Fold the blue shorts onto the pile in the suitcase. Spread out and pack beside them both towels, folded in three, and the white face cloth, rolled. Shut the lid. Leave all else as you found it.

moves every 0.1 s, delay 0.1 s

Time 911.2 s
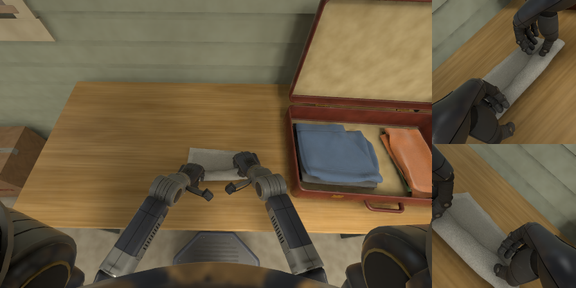C560 R523680327491599514474484595016t515531625i521562625m504563625r487562622l473565609e556627220 L486680313508599493471496404025t515473624i521433625m504433625r487433622l472431609e439626222 E501560

hold
L500499499
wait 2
R500497499
R500494499
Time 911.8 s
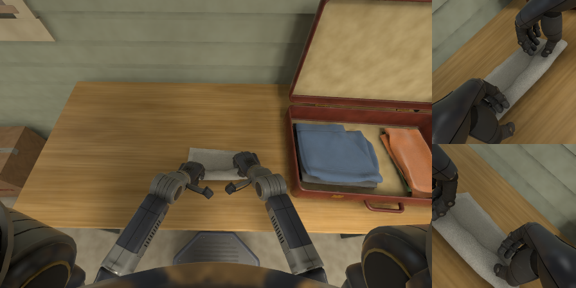C560 R523680327491599514474484595016t515531625i521562625m504563625r487562622l473565609e556627221 L486680313508599493471496404025t515473624i521433625m504433625r487433622l472431609e439626222 E501560

R500492499
R500491499
R500491499
R500492498
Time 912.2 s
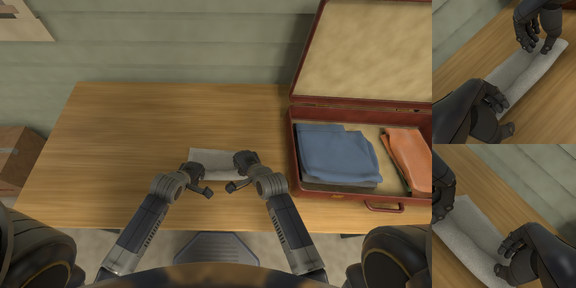C560 R523676327491599514474484595016t515531625i521562625m504563625r487562622l473565609e556626220 L486680313508599493471496404025t515473624i521433625m504433625r487433622l472431609e439626222 E501560

R500493498
R500494498
R500496496498500500500
R499498492497500500500
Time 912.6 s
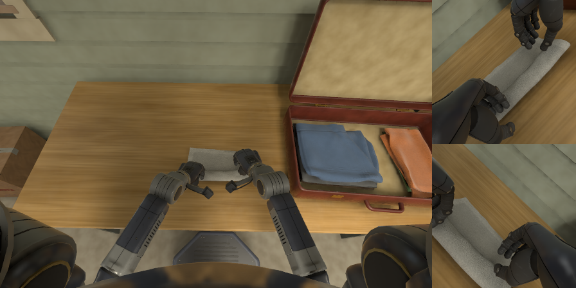C560 R523674326491599514474484595016t515531625i521562625m504563625r487562622l473565609e556626220 L486680313508599493471496404025t515473624i521433625m504433625r487433622l472431609e439626222 E501560

R499499485496500500500
R500500479495500500500
R500500474494500500500
R500500472494500500500
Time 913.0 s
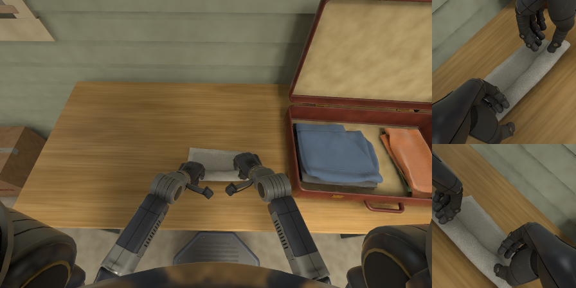C560 R523673319491599507475491596016t515531625i521562625m504563625r487562622l473565609e556624215 L486680313508599493471496404025t515473624i521433625m504433625r487433622l472431609e439626222 E501560

R500500474494500500500
R499500478495500500500
R499501485496500500500
R500503491496500500500
